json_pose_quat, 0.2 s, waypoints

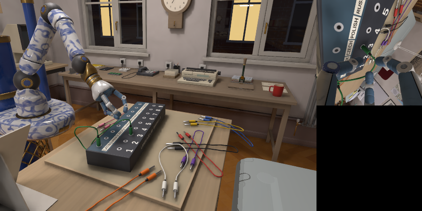R 599 30 152, 73 0 -68, 68 1 73, 29, tips 0 -22 146, 19 11 147, -19 12 147. Base. Camera 1095 -556 478, -45 82 -36, 87 49 1
{"arm": {"position": [0.599, 0.030, 0.152], "rotation": [0.286, 0.645, 0.652, 0.279], "gripper": 0.029, "thumb": [0.000, -0.022, 0.146], "index": [0.019, 0.011, 0.147], "middle": [-0.019, 0.012, 0.147]}, "base": [0.000, 0.000, 0.000]}

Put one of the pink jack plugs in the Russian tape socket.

{"arm": {"position": [0.588, 0.038, 0.152], "rotation": [0.307, 0.613, 0.690, 0.232], "gripper": 0.023, "thumb": [0.000, -0.022, 0.147], "index": [0.018, 0.011, 0.147], "middle": [-0.018, 0.011, 0.146]}}
